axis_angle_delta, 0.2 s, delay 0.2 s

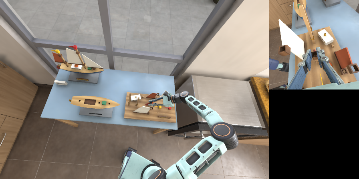R 493 180 111, -28 68 -68, 92 38 0, 18. Base. Camera 102 232 1076, 41 12 -91, 45 -89 8

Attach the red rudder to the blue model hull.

position: 1.1 4.9 5.5; rotation: 0.13 0.18 -0.97 0.6; gripper: 0.1
base: 0.0 0.0 0.0
